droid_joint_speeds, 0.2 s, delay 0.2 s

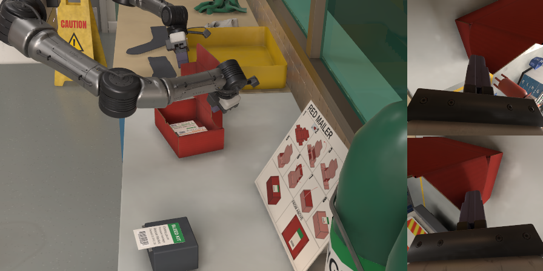R joints 67 42 -71 72 107 -80 -10, 597 -240 985, -14 56 -82, 52 -66 -54, 0. L joints 64 42 -77 107 79 -57 54, 512 92 984, 14 -56 -82, -15 -83 54, 0. Torso joints 397. Camera 413 -1868 1827, 8 86 -50, 100 -8 1

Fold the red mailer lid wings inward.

[0.05, -0.08, -0.02, -0.20, 0.02, -0.05, 0.49, 1.00, -0.02, 0.02, 0.05, -0.05, 0.01, -0.04, 0.50, 1.00, 0.000]
